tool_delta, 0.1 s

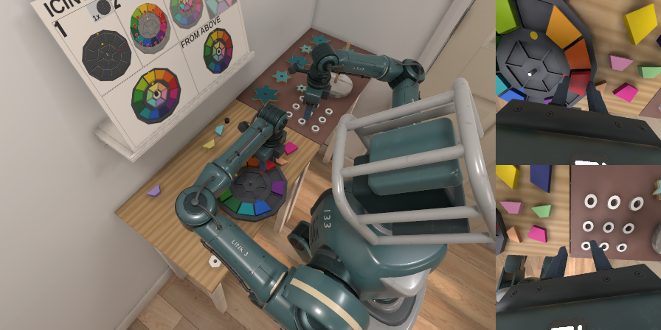R 218 722 684, -1 100 0, 34 0 94, 43. L 76 774 509, 0 100 0, 62 -1 79, 32. Base. Camera 819, 2 84 54, 100 -2 0

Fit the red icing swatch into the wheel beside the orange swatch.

L501500510500500500497
